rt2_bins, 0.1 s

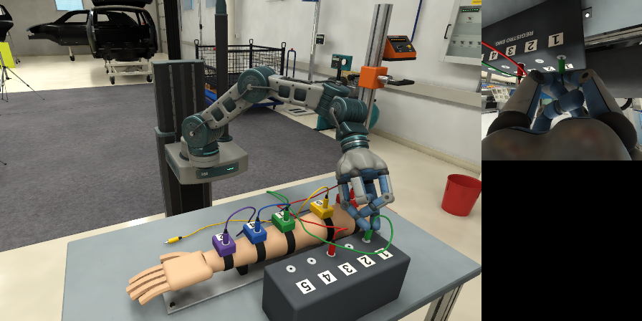R 809 142 175, 67 -23 -71, 70 51 50, 0, tips 0 -14 160, 16 0 160, 0 -13 131, 24 0 98. Base. Camera 1150 -339 552, -81 40 -42, 44 90 1

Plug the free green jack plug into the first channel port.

0 128 128 128 128 128 128 255 128 130 126 128 128 128 128 128 128 128 128 128 128 128 128
